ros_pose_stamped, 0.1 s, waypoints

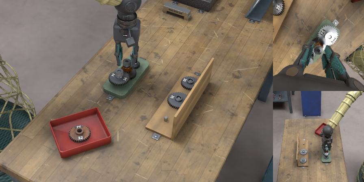R 737 133 95, 0 -1 -100, -93 -37 0, 34. Base. Camera 1270 -795 1042, -33 61 -72, 87 49 2
pose: {position: {x: 0.7372, y: 0.1333, z: 0.0948}, orientation: {x: 0.828, y: -0.561, z: 0.003, w: 0.002}}
gripper: {position: 0.0343}
base: {forward: 0.0000, left: 0.0000, turn_left: 0.000}

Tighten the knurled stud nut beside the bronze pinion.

pose: {position: {x: 0.7381, y: 0.1330, z: 0.0979}, orientation: {x: 0.976, y: -0.220, z: 0.001, w: 0.004}}
